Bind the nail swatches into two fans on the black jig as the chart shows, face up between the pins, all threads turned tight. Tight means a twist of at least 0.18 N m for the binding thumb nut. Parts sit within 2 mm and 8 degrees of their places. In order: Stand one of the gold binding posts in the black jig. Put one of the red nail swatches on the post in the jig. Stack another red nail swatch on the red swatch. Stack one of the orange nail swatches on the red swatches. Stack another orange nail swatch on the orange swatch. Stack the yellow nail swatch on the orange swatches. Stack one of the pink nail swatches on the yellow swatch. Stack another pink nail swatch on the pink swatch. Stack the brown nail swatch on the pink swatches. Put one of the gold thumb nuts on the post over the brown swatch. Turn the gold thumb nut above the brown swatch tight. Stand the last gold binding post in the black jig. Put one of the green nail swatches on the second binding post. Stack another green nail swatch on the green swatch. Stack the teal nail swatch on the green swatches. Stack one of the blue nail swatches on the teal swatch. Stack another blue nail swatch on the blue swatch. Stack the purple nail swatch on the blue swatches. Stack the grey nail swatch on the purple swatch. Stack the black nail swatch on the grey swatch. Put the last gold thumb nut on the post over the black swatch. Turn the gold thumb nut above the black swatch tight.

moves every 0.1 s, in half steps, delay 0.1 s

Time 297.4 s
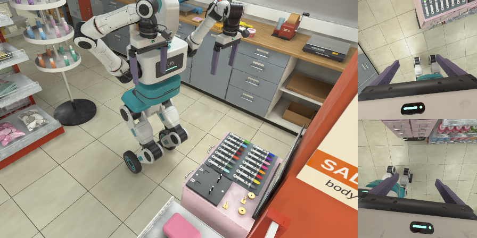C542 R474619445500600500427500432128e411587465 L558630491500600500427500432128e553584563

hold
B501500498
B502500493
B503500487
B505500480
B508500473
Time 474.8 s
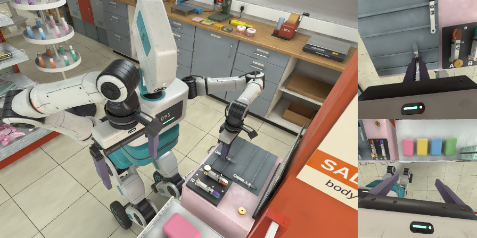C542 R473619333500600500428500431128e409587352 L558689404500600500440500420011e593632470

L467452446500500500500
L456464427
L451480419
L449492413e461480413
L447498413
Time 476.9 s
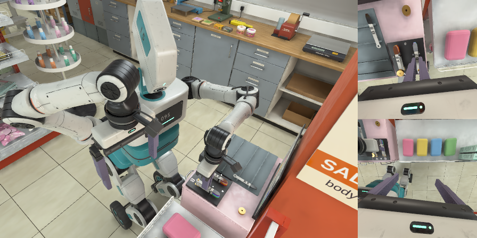C542 R473619333500600500428500431128e409587352 L534686364500600500440500420011e573626427

hold
hold
L500498500
L500484500
L502468500
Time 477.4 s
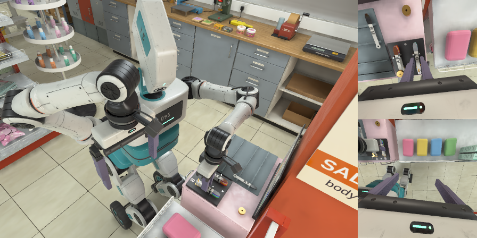C542 R473619333500600500428500431128e409587352 L534686364500600500440500420021e573626427

L522466505
L545474513
L571488518
L587500523e537506548
L595506526e535506548
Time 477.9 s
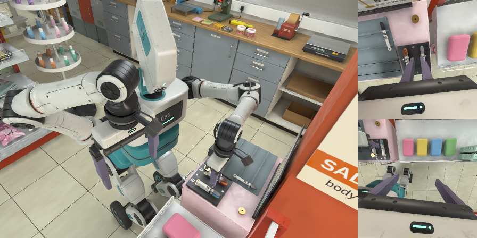C542 R473619333500600500428500431128e409587352 L544679366500600500440500420021e577624432

L595506526
L591510524
L585514521
L561526516
L533534510
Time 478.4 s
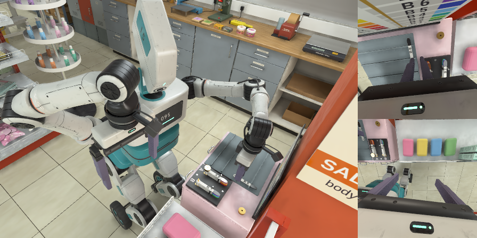C542 R473619333500600500428500431128e409587352 L569682373500600500440500420021e586628445

L514528505
L504518500
hold
L498502500
hold
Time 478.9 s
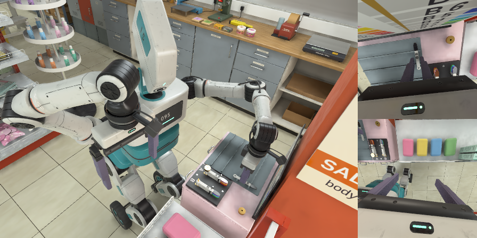C542 R473619333500600500428500431128e409587352 L574688374500600500440500420021e588631447

L500500500
L500502500
L500510500
L500516500
L500514500
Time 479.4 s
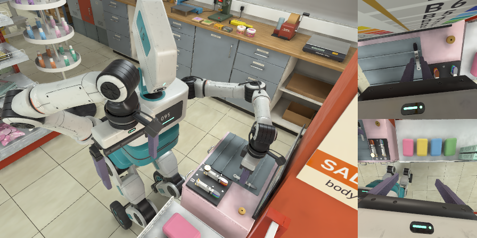C542 R473619333500600500428500431128e409587352 L574690374500600500440500420021e588632447

L500508500
hold
hold
L500500500500500500480
hold
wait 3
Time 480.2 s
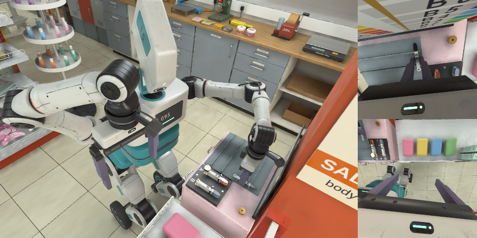C542 R473619333500600500428500431128e409587352 L574691374500600500440500420021e588633447

hold
L500498500
L500482500
L496462498
L480446495
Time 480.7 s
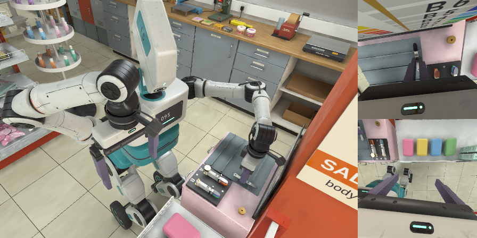C542 R473619333500600500428500431128e409587352 L574688374500600500440500420011e588632447

L461442490
L435462482e476470470
L415486479
L409498476
L409498476
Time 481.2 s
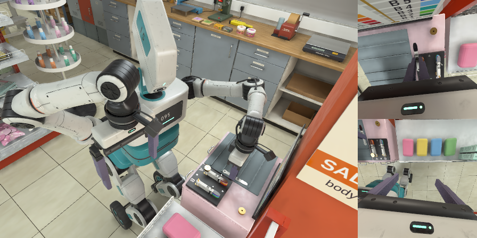C542 R473619333500600500428500431128e409587352 L555679369501600500440501420011e581624438

L411498476
L417502479
L435508484
L455514489
L476514493
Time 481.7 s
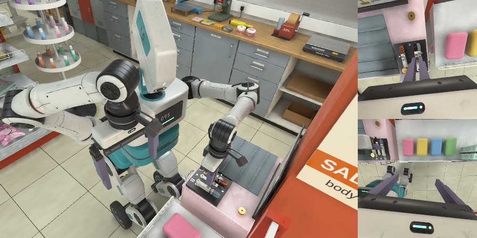C542 R473619333500600500428500431128e409587352 L536679364501600500440501420011e573623429

L494510498
hold
L502502500
hold
hold
L500506500
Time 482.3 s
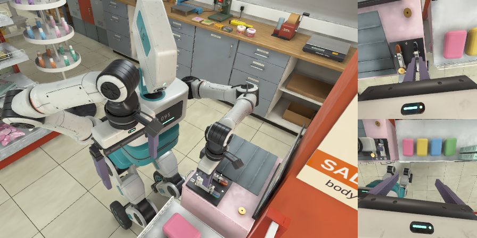C542 R473619333500600500428500431128e409587352 L534681364500600500440500420011e573624427

L500512500
L500516500
L500518502
L500514502
L500508500500500500510
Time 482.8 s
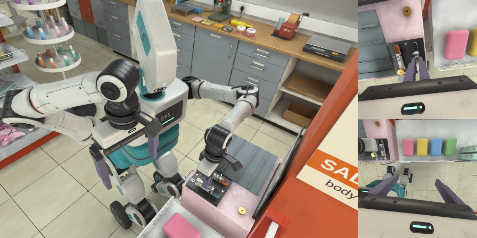C542 R473619333500600500428500431128e409587352 L534685364500600500440500420011e573626427

hold
L500502500
hold
L500498500
L500486500
